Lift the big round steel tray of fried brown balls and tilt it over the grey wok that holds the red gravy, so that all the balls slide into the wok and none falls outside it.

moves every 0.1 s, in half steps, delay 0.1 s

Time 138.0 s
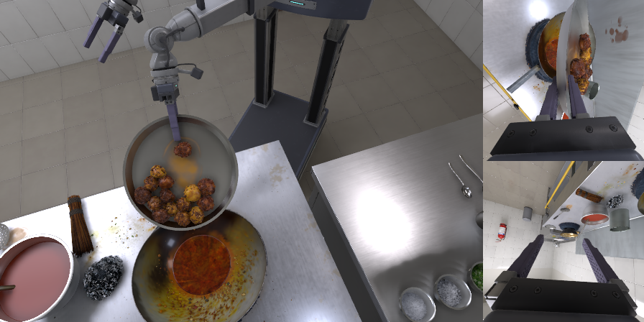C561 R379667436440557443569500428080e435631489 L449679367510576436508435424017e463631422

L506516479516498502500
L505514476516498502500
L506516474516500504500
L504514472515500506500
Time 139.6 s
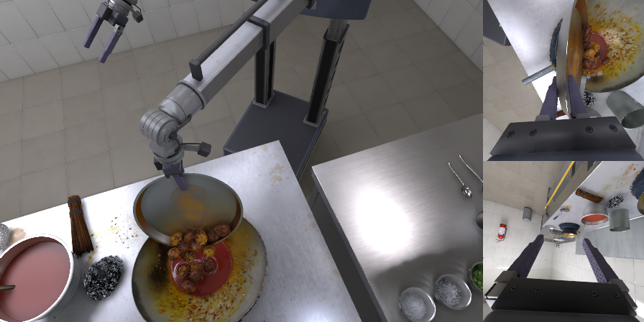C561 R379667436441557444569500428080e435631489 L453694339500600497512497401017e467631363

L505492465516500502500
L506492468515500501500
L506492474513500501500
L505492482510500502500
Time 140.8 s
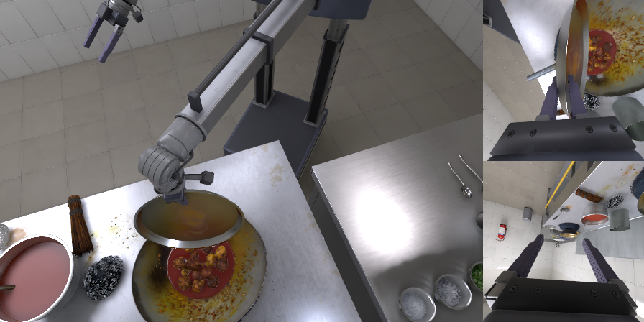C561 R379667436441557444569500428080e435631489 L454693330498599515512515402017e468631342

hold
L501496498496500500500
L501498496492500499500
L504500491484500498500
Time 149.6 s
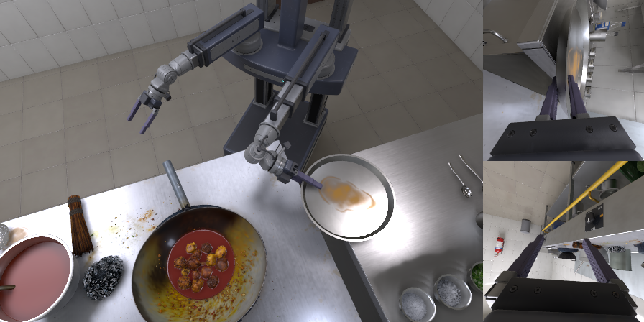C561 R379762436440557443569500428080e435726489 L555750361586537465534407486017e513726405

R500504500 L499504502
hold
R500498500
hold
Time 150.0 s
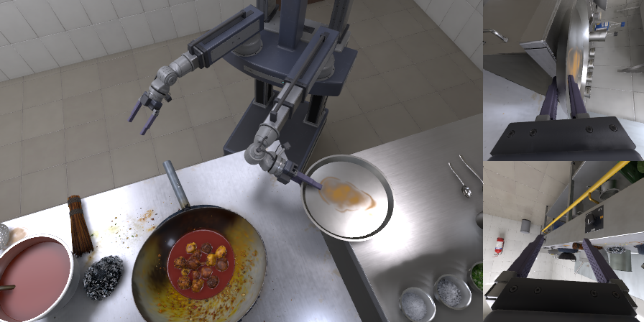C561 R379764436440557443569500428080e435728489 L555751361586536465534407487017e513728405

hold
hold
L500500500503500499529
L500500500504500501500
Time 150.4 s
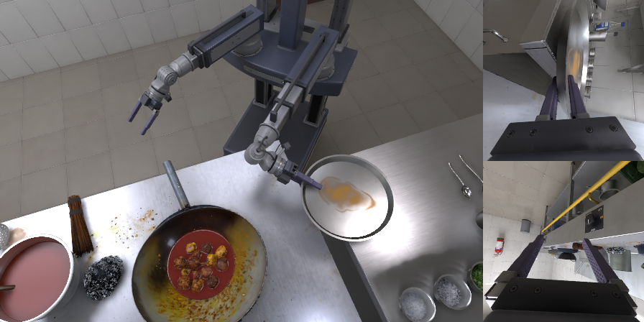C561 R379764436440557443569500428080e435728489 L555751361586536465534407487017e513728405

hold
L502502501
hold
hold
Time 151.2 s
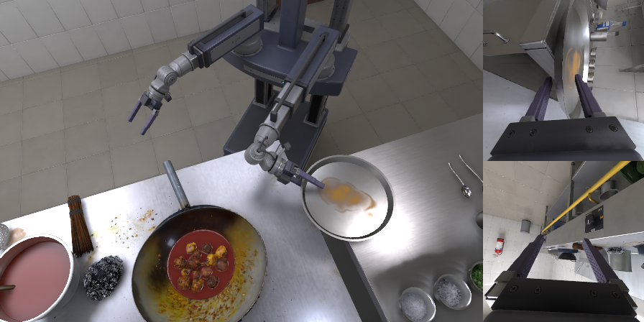C561 R379763436441557444569500428080e435727489 L555751361586537466534407485046e513727404

L490494505499500497500
L477490509500500496500
L465486514498500495500
L452482518497500492500
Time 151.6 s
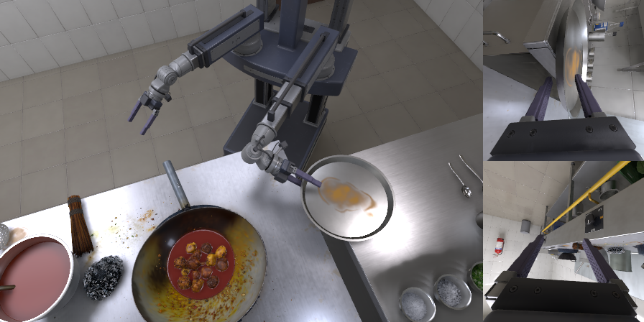C561 R379763436441557444569500428080e435727489 L551750362587535465532406486046e511727405

L447478521495500490500
L445478520497500490500
L448480519497500492500
L460484515496500494500
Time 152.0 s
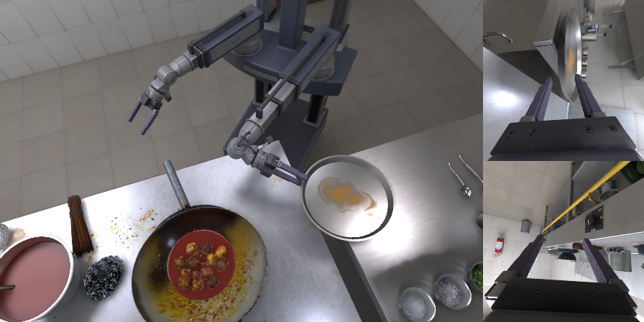C561 R379763436441557444569500428080e435727489 L540746367589529464526404488046e500727409

L477488510498498495500
L487494506
hold
hold
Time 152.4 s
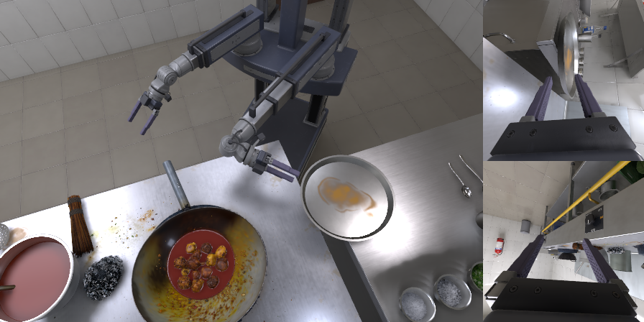C561 R379763436441557444569500428080e435727489 L535744369590526465524403490046e494727410

L502498501
hold
hold
L502498501
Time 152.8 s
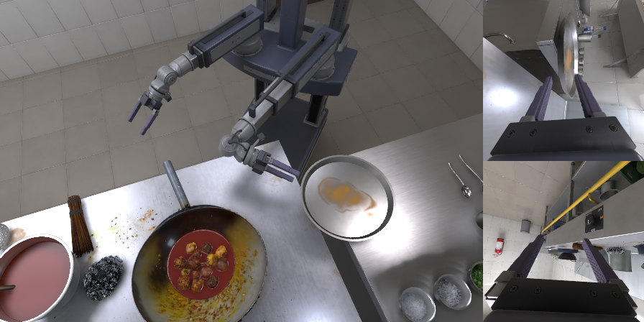C561 R379763436441557444569500428080e435727489 L535744369590526465524403490046e494727410

hold
hold
hold
hold
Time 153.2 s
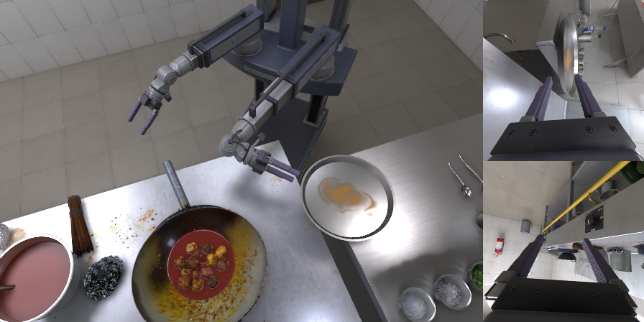C561 R379763436441557444569500428080e435727489 L535744369590526465524403490046e494727410

R502488501e500490500 L502488501e502490501
R502472501e500474500 L502472501e502474501
R500454500e502460501 L500454500e499460502
R500446500e502454501 L500446500e499454502
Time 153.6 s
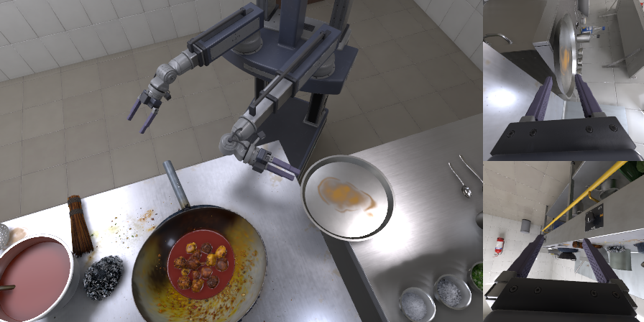C561 R379760436441557443569500428080e435725489 L535740369590526465523403490046e494725410

R500446500e502454501 L500446500e499454502
R500452500e500456500 L502452501e502456501
R500464500e499462497 L502466501e502462501
L501484498
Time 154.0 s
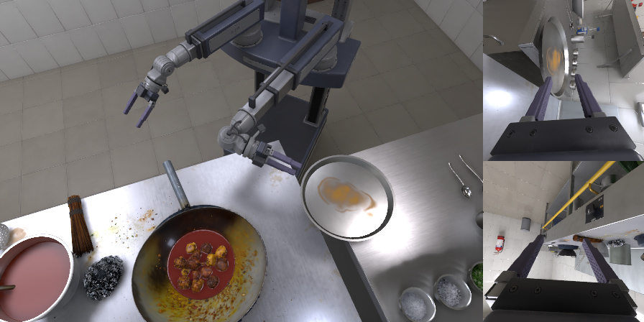C561 R379750436440557443569500428080e435715489 L535730369590525465523403490046e494715410

L501496498
hold
hold
hold
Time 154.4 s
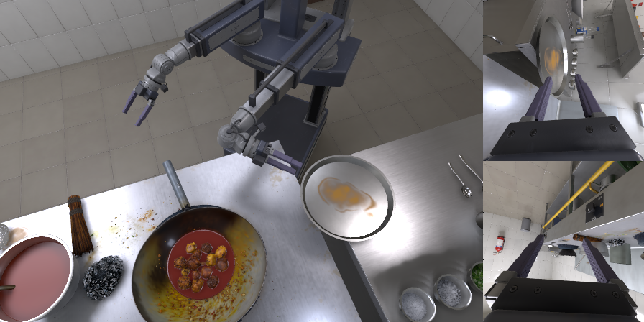C561 R379749436441557444569500428080e435713489 L535729369590526465523403490046e494713410

hold
hold
L500498500
L493498497
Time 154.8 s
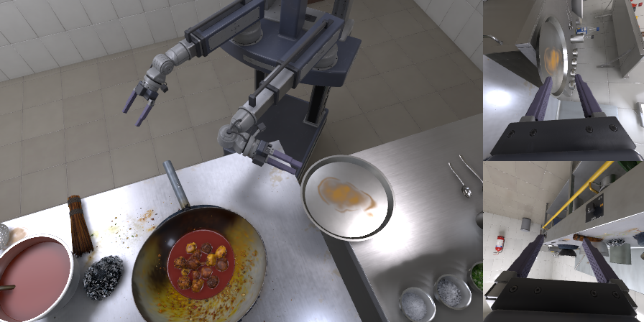C561 R379749436441557444569500428080e435713489 L535729369590526465523403490046e494713410

L487500495499502502500
L497518492500502511500
L516540491506500519500
L530550488510500523500
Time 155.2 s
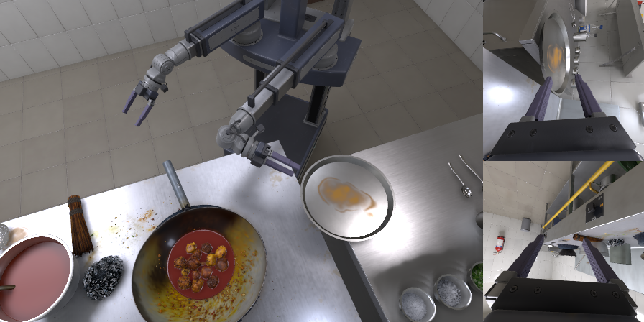C561 R379749436441557444569500428080e435713489 L534732367588530464528405489046e494713410

L535548488510500523500
L537534486506500517500
L542518484503500510500
L550506481
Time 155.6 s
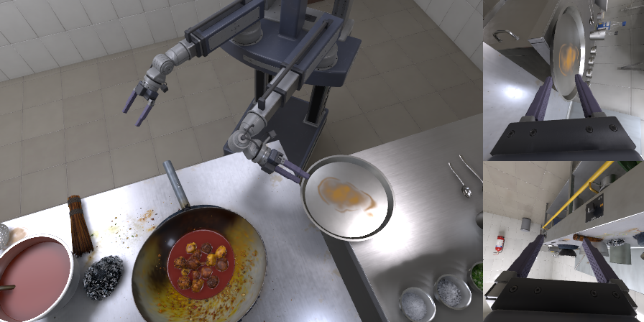C561 R379749436441557444569500428080e435713489 L541740365584543466540410484046e502713407

L560500478
L569498475
L579498472
L582498469500500500500
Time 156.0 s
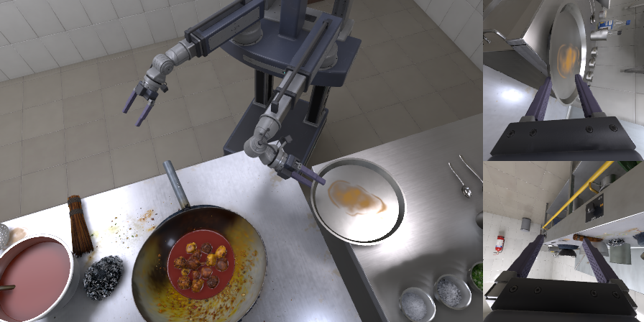C561 R379749436441557443569500428080e435713489 L553741360583545467542411483046e513713403

L582498469
L584498470
L582498471
L577498472
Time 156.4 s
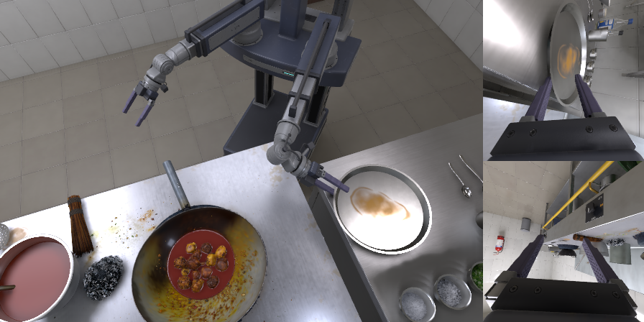C561 R379749436441557443569500428080e435713489 L573741353583545467542411483046e528713398

L568496474
L548496482
L530498490
L515498495
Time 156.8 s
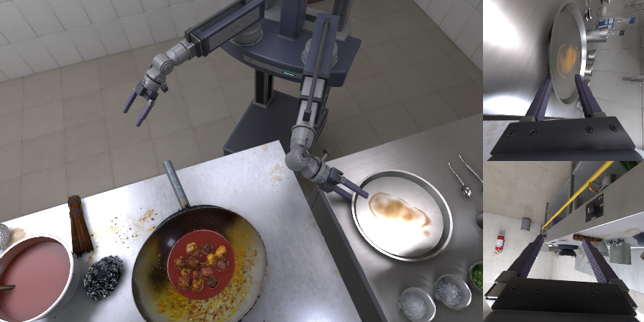C561 R379749436441557444569500428080e435713489 L585741348583545467542411483046e539713393

hold
hold
hold
hold
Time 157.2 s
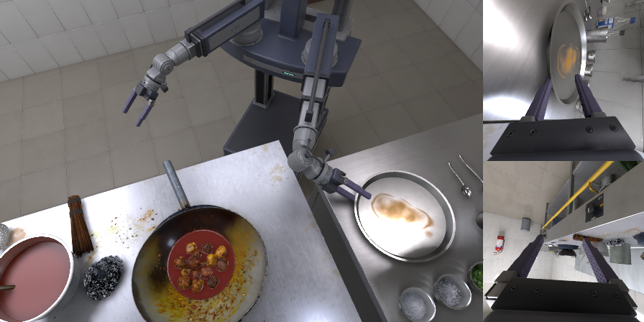C561 R379749436441557444569500428080e435713489 L587741348583545467542411483046e541713393

hold
hold
L498498499
hold
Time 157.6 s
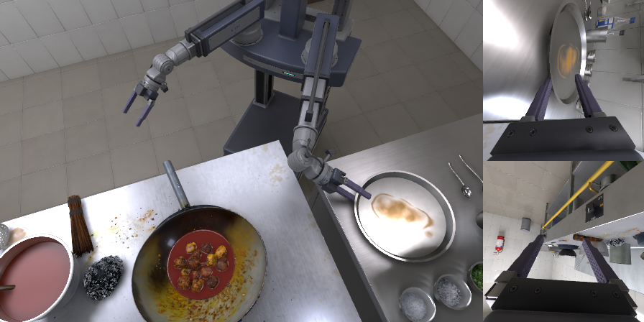C561 R379749436441557444569500428080e435713489 L586741348583545467542411483046e541713393

hold
hold
hold
L489496506
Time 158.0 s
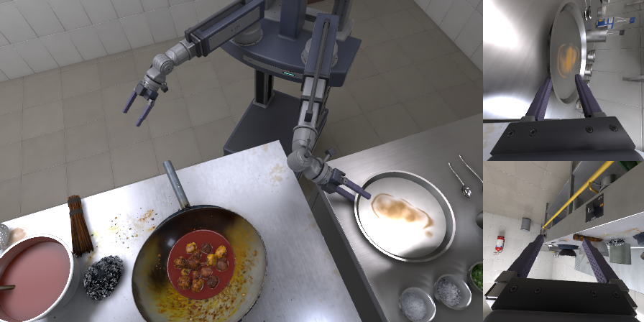C561 R379749436441557444569500428080e435713489 L586741348583545467542411483046e540713393

L473492513499500497500
L453476523497500490500
L438458528494500483500
L436444527490500475500
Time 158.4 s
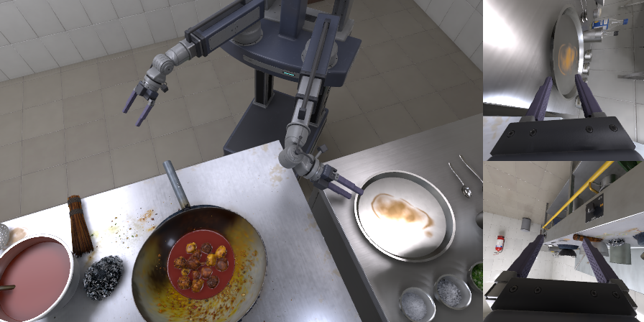C561 R379749436441557444569500428080e435713489 L581739350584542466538409484046e535713395

L447436522489500472500
L465448514491498477500
L480466507494498487500
L492482503497500492500
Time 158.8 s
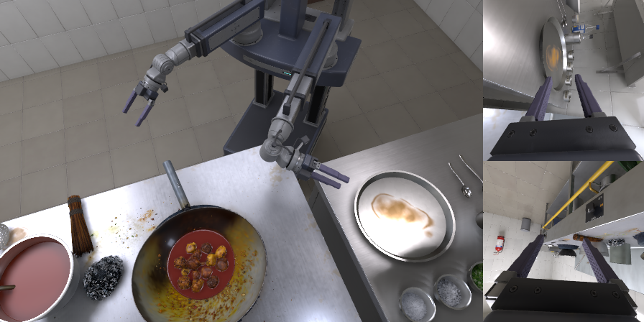C561 R379749436441557444569500428080e435713489 L569728355590524464522403491046e523713400

R502498501 L497492501
L500496500
hold
hold
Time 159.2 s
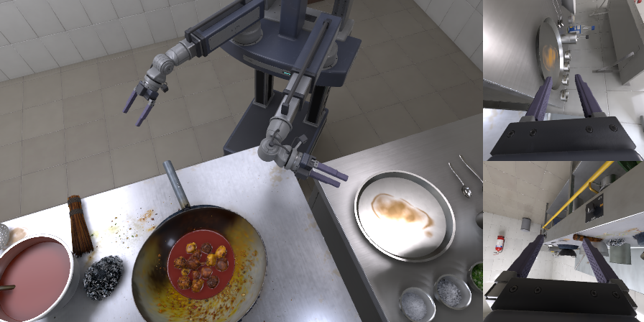C561 R379749436441557444569500428080e435713489 L568726355591520464519402492046e521713401

hold
hold
R500498500 L502500501
hold
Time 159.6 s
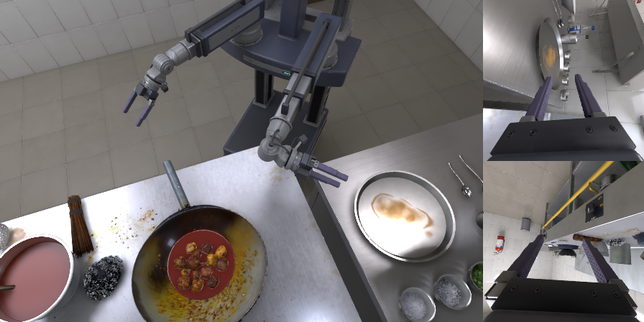C561 R379749436441557444569500428080e435713489 L568726355591520464519402492046e521713401

hold
hold
hold
hold
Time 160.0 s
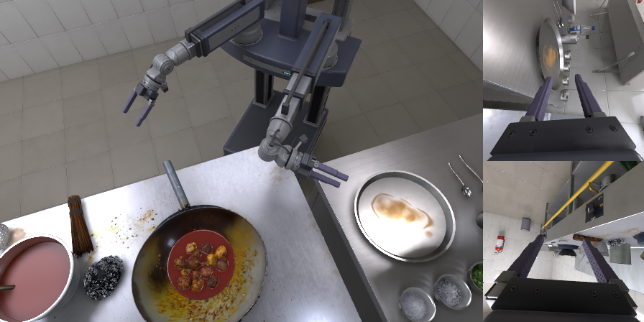C561 R379749436441557443569500428080e435713489 L568726355591520464519402492046e522713401

hold
hold
hold
hold
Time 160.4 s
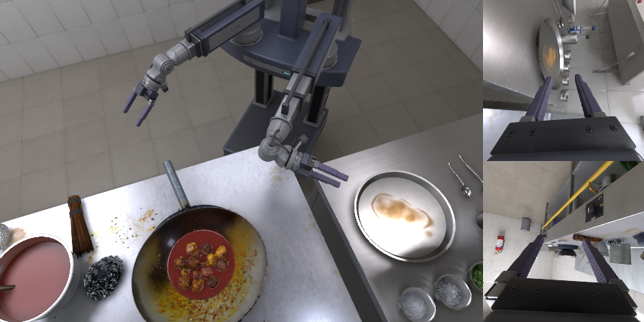C561 R379749436441557443569500428080e435713489 L568726355591520464519402492046e522713401

hold
hold
hold
hold
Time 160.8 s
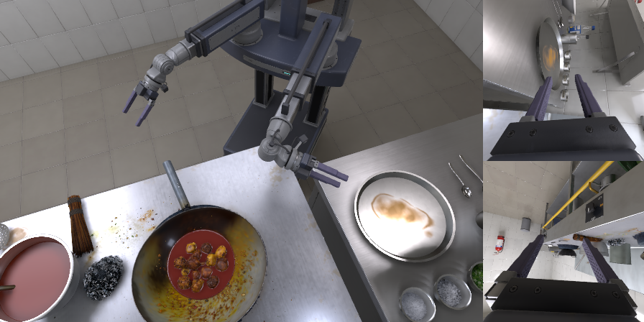C561 R379749436441557443569500428080e435713489 L568726355591520464519402492046e522713401

hold
hold
hold
hold
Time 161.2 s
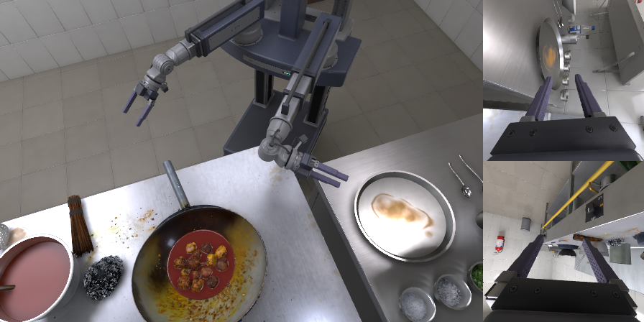C561 R379749436441557443569500428080e435713489 L568726355591520464519402492046e522713401

hold
hold
hold
hold
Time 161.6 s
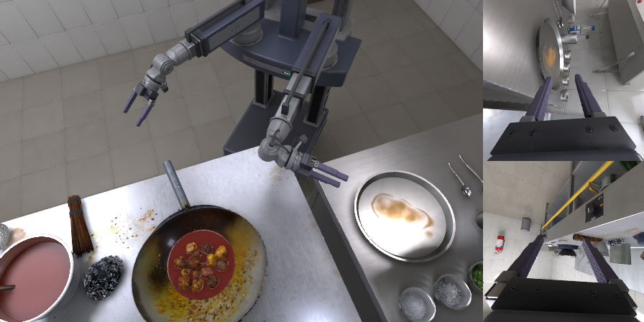C561 R379749436441557443569500428080e435713489 L568726355591520464519402492046e522713401

hold
hold
hold
hold
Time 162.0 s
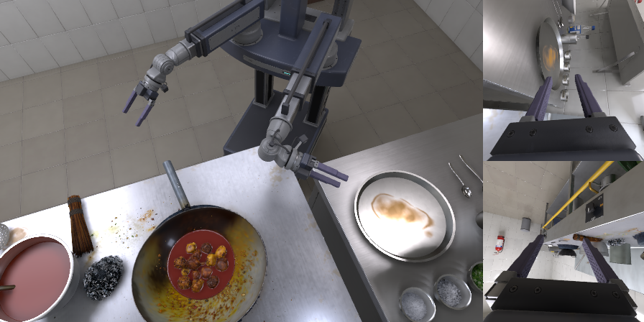C561 R379749436441557443569500428080e435713489 L568726355591520464519402492046e522713401

done
